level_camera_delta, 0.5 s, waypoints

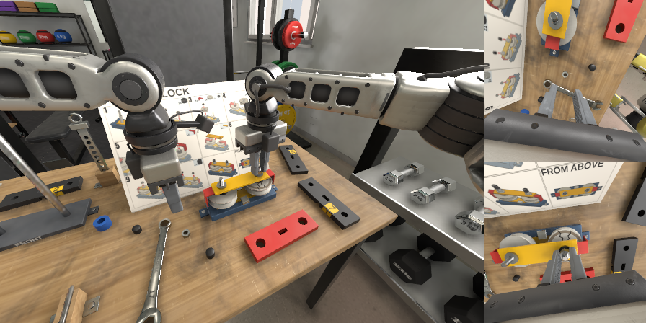R 43 282 363, 0 100 0, 86 0 51, 16. L -131 257 234, 0 100 0, 43 0 -90, 30. Base. Head 0 36. Camera 379, 0 58 81, 100 0 0

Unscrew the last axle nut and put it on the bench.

R500500500500513500515 L500500500 B500500500 E500500
